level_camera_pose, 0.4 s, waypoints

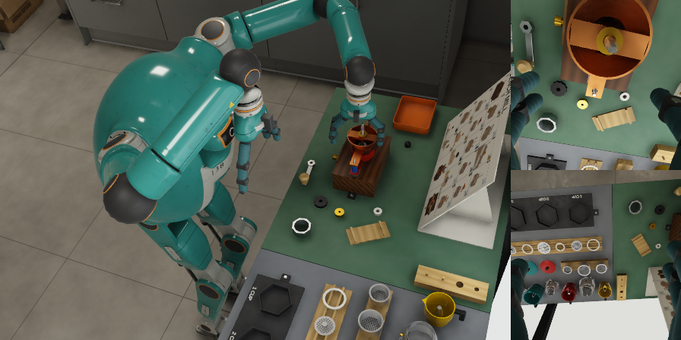R -106 881 795, 1 100 0, 40 -1 92, 126, tips 0 -75 146, 12 74 147, -12 74 147. L 128 1168 1097, -2 100 0, 97 2 -24, 105, tips 0 62 146, 12 -60 147, -12 -60 147. Base. Camera 1352, -9 75 65, 99 12 0
R474720449501600500540499592126t500500500i500500500m500500500 L532792524498600500597502476105t500500500i500500500m500500500 B500500500

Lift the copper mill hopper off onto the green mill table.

L537789534498600501592502461105
